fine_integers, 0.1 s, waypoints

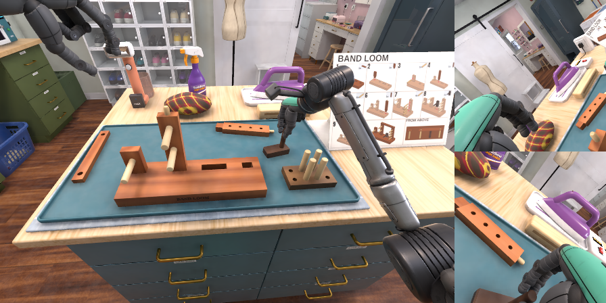R 618 -210 86, 7 2 -100, 100 -3 7, 10, tips 15 33 124, 24 56 125, 7 60 125, -11 43 56, -22 42 51. L 518 184 320, 34 -24 -91, -75 51 -42, 37, tips 15 -21 124, 23 -72 126, 7 -73 125, -10 -40 66, -21 -39 60. Base. Head -4 33. Camera 144 -6 417, 76 -6 -65, -7 -100 1
61795,-20978,8580,22275,21665,928,984,1519,3317,12364,2360,5586,12531,699,6016,12499,-1054,4335,5559,-2209,4159,5092,51792,18384,32007,-13434,25574,-5648,3677,1475,-2084,12422,2339,-7248,12563,670,-7274,12481,-959,-3984,6590,-2108,-3872,5982,0,0,0,-672,5771

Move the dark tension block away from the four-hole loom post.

61816,-20984,10056,22371,21544,950,3106,1515,2020,12366,2358,7213,12528,711,7241,12502,-1054,4185,5959,-2159,4009,5391,51857,18324,32051,-13481,25602,-5623,3723,1487,-2083,12424,2284,-7240,12545,670,-7279,12544,-964,-3976,6578,-2085,-3867,5988,-17,62,4,-629,5755
